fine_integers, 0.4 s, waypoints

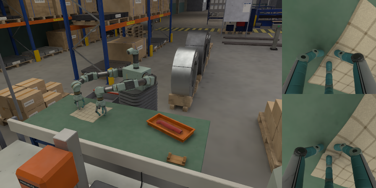R 609 -278 865, 0 1 -100, -15 99 1, 32, tips 0 -25 146, 20 12 146, -21 12 146. L 559 6 865, 0 0 -100, 93 -36 0, 32, tips 0 25 146, 20 -12 147, -21 -12 146. Base. Camera 1540 1298 1814, -70 -57 -43, -62 78 -3
60859,-27755,86525,2404,-31303,-82,3197,0,-2455,14632,2032,1194,14642,-2053,1210,14633,55944,569,86519,25916,17747,58,3221,0,2480,14637,2039,-1165,14678,-2092,-1183,14619,0,0,0

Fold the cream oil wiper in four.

60865,-27538,86241,2411,-31277,-34,1972,0,-1807,14631,1388,854,14625,-1525,895,14616,56050,271,86278,25944,17762,71,1905,0,1837,14729,1254,-698,14681,-1588,-864,14705,-2,3,-5
